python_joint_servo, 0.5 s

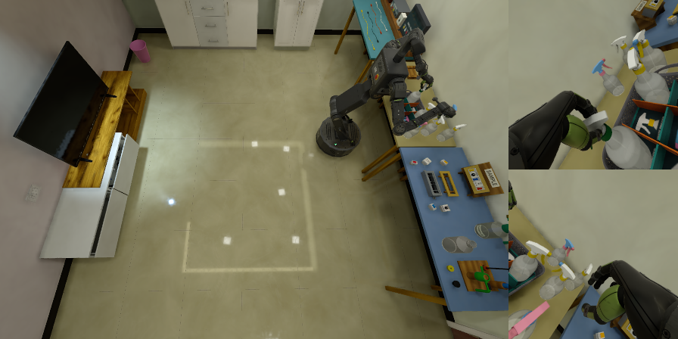R joints 8 67 20 123 72 -73 5, 444 -366 1112, 29 1 -96, 90 34 28, 36, tips 15 21 124, 24 73 126, 6 73 125, -10 40 66, -21 39 60. L joints 84 43 -101 119 27 -55 71, 501 67 974, 28 -7 -96, -85 45 -28, 16, tips 14 -31 124, 24 -62 125, 6 -62 125, -10 -43 56, -22 -42 51. Torso joints 460. Base. Camera -1014 -1508 2482, -1 38 -93, 100 7 2
right.servo_j([0.144, 1.165, 0.342, 2.148, 1.264, -1.278, 0.084])
right.gripper.move(0.036)
right.move_thumb(0.015, 0.021, 0.124)
right.move_index(0.024, 0.073, 0.126)
right.move_middle(0.006, 0.073, 0.125)
right.move_ring(-0.010, 0.040, 0.066)
right.move_little(-0.021, 0.039, 0.060)
left.servo_j([1.474, 0.742, -1.757, 2.085, 0.470, -0.965, 1.244])
left.gripper.move(0.016)
left.move_thumb(0.014, -0.031, 0.124)
left.move_index(0.024, -0.062, 0.125)
left.move_middle(0.006, -0.062, 0.125)
left.move_ring(-0.010, -0.043, 0.056)
left.move_little(-0.022, -0.042, 0.051)
torso.move(0.460)
base.move(0.000, 0.000, 0.000)

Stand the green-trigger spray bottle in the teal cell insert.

right.servo_j([0.144, 1.165, 0.341, 2.147, 1.265, -1.277, 0.083])
left.servo_j([1.450, 0.735, -1.771, 2.070, 0.432, -0.954, 1.262])
left.gripper.move(0.021)
left.move_thumb(0.014, -0.027, 0.124)
left.move_index(0.024, -0.065, 0.125)
left.move_middle(0.006, -0.065, 0.125)
left.move_ring(-0.010, -0.044, 0.055)
